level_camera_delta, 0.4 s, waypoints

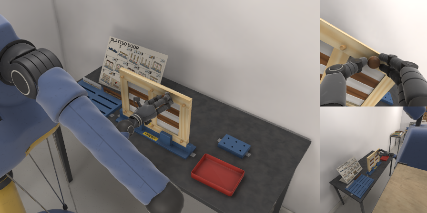R 20 1028 1295, 61 1 79, 70 -47 -54, 29, tips 0 -27 177, 15 22 178, -15 26 178. Base. Camera 1331, 0 64 77, 100 0 0

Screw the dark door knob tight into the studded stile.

R500502500444500428499t500501500i500499500m500500500
